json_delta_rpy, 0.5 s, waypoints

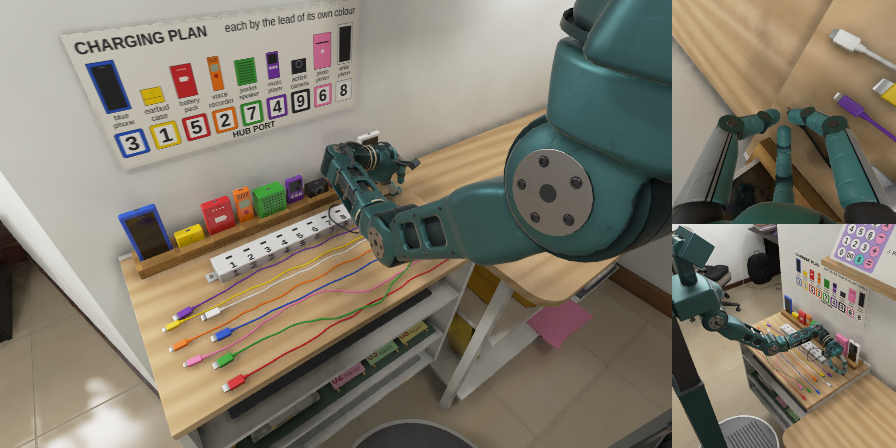R 569 -290 35, 4 -61 -79, 0 79 -62, 13, tips 0 -14 153, 12 7 152, -13 8 153. Base. Camera 10 283 592, 61 -42 -67, -55 -83 1

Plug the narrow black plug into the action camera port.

{"arm": {"position": {"x": -3.4, "y": 1.3, "z": -1.8}, "rotation": {"roll": 1.5, "pitch": -9.6, "yaw": -0.4}, "grip": 0.01, "thumb": {"thumb_x": 0.0, "thumb_y": 4.0, "thumb_z": -1.0}, "index": {"index_x": -4.0, "index_y": -2.0, "index_z": -1.5}, "middle": {"middle_x": 5.1, "middle_y": -2.9, "middle_z": -1.4}}}
